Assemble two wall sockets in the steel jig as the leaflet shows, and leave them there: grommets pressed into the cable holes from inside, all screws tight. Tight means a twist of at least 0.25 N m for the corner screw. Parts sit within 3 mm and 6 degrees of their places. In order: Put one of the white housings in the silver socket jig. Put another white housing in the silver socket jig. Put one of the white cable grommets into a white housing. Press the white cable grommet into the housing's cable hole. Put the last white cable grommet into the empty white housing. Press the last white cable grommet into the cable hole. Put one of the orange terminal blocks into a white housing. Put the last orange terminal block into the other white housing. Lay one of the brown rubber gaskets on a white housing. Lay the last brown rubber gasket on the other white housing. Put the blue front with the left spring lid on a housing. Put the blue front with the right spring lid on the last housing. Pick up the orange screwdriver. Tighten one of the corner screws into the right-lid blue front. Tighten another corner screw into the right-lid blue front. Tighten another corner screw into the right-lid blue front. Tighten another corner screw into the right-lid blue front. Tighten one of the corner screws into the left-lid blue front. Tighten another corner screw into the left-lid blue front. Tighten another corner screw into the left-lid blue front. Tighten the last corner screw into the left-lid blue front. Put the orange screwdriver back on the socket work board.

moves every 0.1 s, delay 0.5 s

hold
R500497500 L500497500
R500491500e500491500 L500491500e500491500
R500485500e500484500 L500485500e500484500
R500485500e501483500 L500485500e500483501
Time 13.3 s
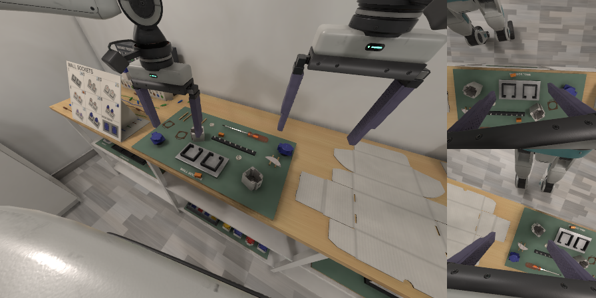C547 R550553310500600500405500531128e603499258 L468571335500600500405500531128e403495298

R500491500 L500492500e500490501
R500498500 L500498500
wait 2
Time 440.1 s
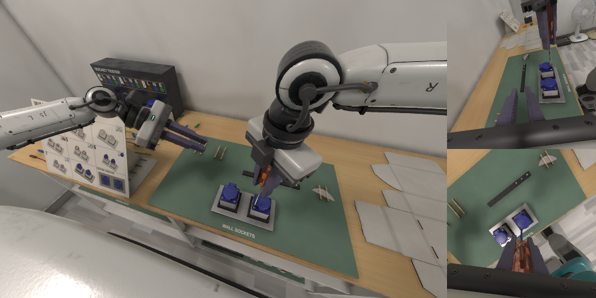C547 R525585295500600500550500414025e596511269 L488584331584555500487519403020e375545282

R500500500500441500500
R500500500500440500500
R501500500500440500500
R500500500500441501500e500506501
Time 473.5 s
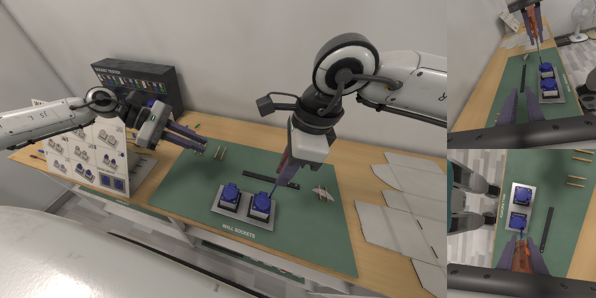C547 R539585302499600500538501592025e605525267 L488584331584555500487519403020e375545282

R500507500499562500500
R500507500499561500500
R500507500499561500500
R500507500499562500500
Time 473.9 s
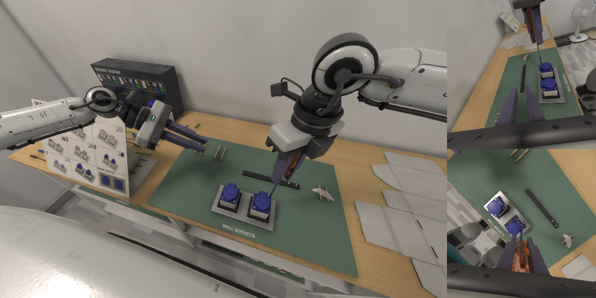C547 R539585302499600499596501527025e605522266 L488584331584555500487519403020e375545282

R500507500499558500500e500493498
R501507500500537500500e500494498
R501507500500514500500
hold
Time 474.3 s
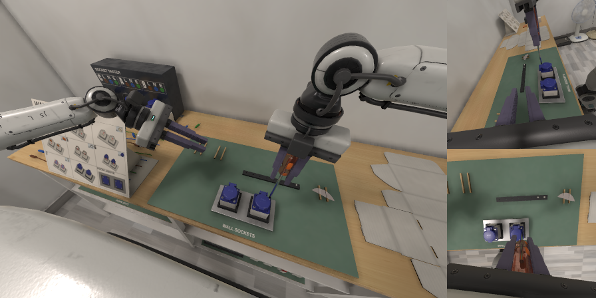C547 R539585302499600499581500442025e605520266 L488584331584555500487519403020e375545282

hold
R500503500500502500500
R499500500500498499500
R499499500500477499500
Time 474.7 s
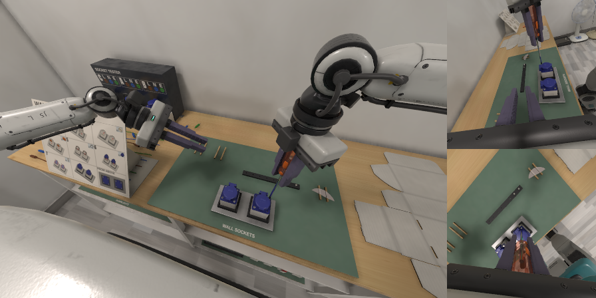C547 R539585302499600500530500405025e605516265 L488584331584555500487519403020e375545282

R500499500500454500500
R500500499500443500500
R500499500501441500500
R500500499500440500500
R501500500500440500500
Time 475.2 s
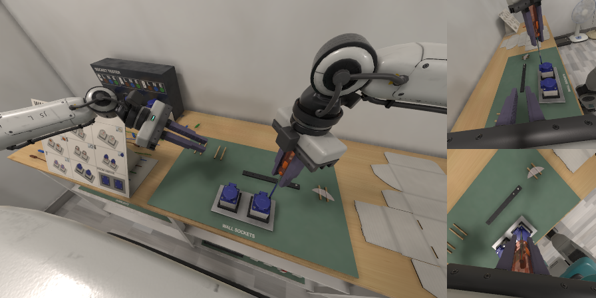C547 R538585302500600500531500405025e604516265 L488584331584555500487519403020e375545282

R501500500500441501500e502506500
R500500500500441501500
R500500500500441500500
R501500501500440500500
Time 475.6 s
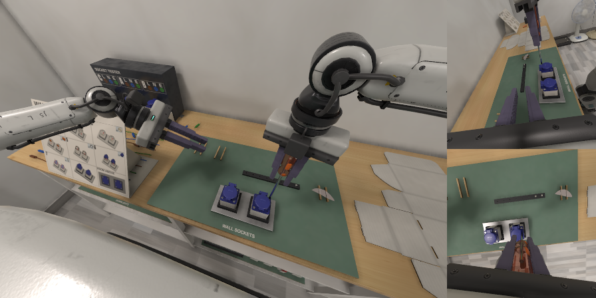C547 R538584302500600500589500454025e604519266 L488584331584555500487519403020e375545282

R500500501500440500500
R500500500500441500500
R500500500500441500500
R500500500500440500500e499503501
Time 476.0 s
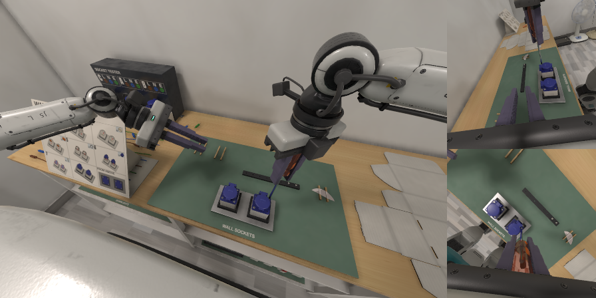C547 R538585302500600500591501541025e605523266 L488584331584555500487519403020e375545282

R500500500500440500500
R500499500500441500500
R500500501500441500500
R499500501500440500500
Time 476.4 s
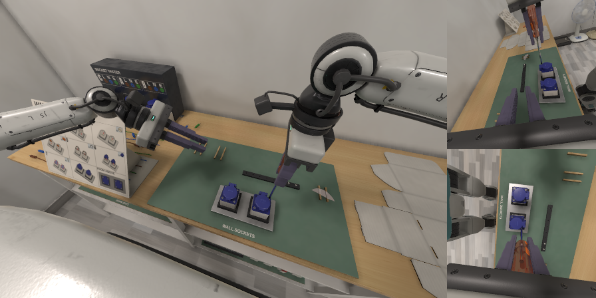C547 R539585302500600500524500597025e605526267 L488584331584555500487519403020e375545282

R499500500500440500500
R500500500500441500500
R500500500500441500500e500500500
R500501500500445500500
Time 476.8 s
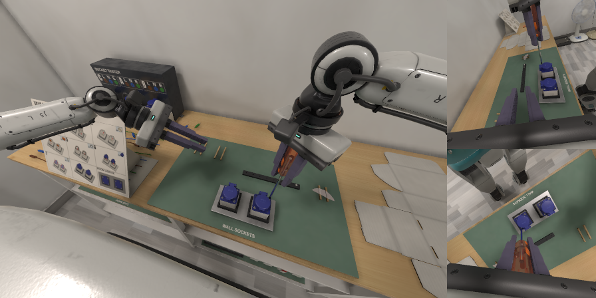C547 R539584302500600500439500579025e605528268 L488584331584555500487519403020e375545282

R499503500500465500500
R500506500500492500500
R501507500500523500500
R501506500500547500500
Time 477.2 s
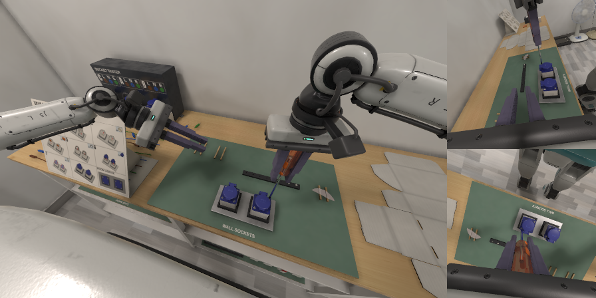C547 R538584302500600500400500501025e604531268 L488584331584555500487519403020e375545282

R502506500499558500500
R502506500499561500500
R502506500499561500500
R502506500499561500500
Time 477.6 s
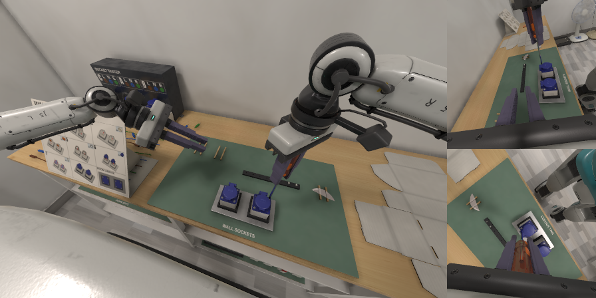C547 R538585302500600500412500452025e604531269 L488584331584555500487519403020e375545282

R502507500499561500500
R501507500499561500500
R501507499499561499500e502495498
R500507499499562499500
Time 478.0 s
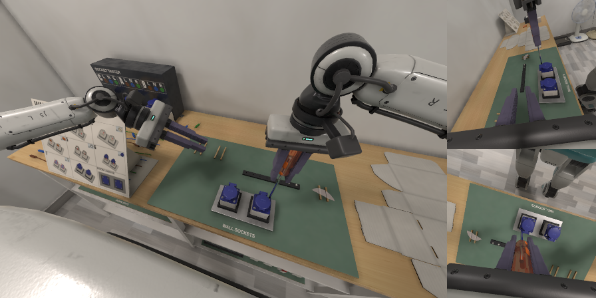C547 R539585302500600500404500528025e605530268 L488584331584555500487519403020e375545282

R500507500499562500500
R500506500499561500500
R501507499499561500500
R500507499499561500500
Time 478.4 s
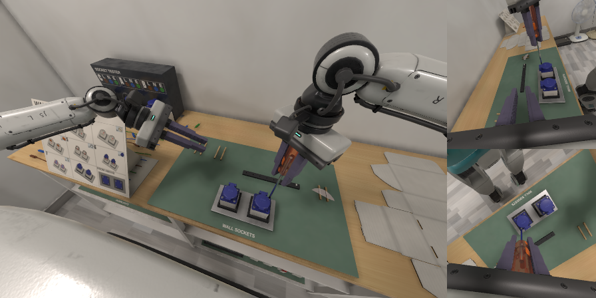C547 R539585302499600499462500592025e605529268 L488584331584555500487519403020e375545282

R500507500499561500500
R500507500499561500500e500495499
R500507500499561500500e499493499
R500507500499561499500e500494499
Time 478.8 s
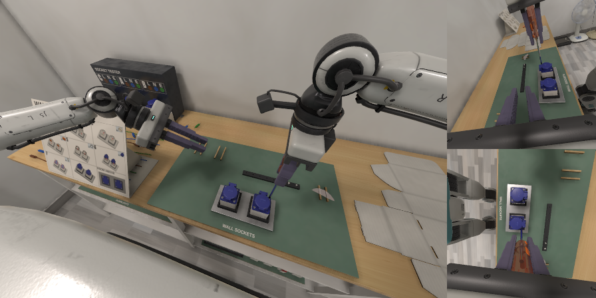C547 R539585302499600499549501587025e605526267 L488584331584555500487519403020e375545282

R500507500499561500500e501495498
R500507501499562500500
R500507501499562500500
R500507501499558500500
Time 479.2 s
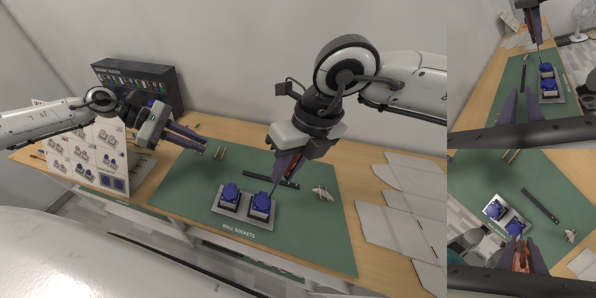C547 R539585302499600500599501516025e606524266 L488584331584555500487519403020e375545282

R500507501499537500500
hold
R500507500499504500500
hold
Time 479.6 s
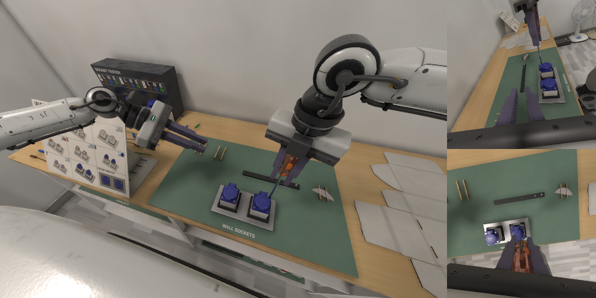C547 R539585302499600500574501433025e605520266 L488584331584555500487519403020e375545282

hold
R500503500500501500500
R499500500500497499500
R499499500500477499500
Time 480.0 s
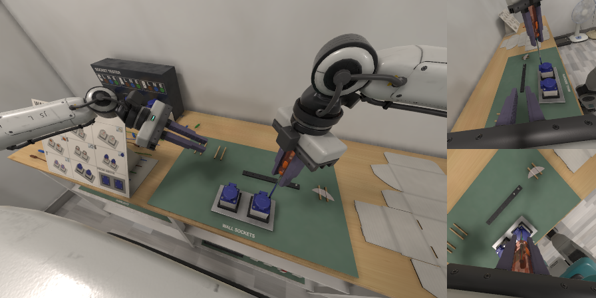C547 R539585302499600500530500405025e605518266 L488584331584555500487519403020e375545282

R499499499500454500500
R500500499500443500500
R501500500501440500500
R501500500500440500500
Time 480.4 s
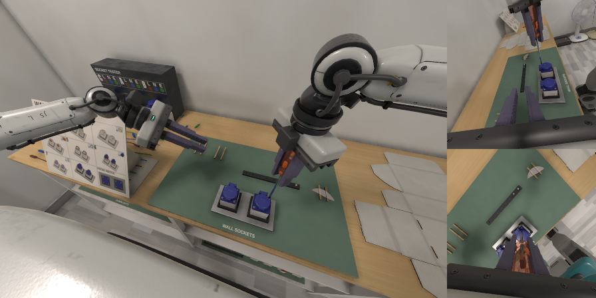C547 R538585302499600500529500404025e605518265 L488584331584555500487519403020e375545282

R501499500500441500500e501503500
R500500500500441500500
R500500500500441500500
R500500500500441500500
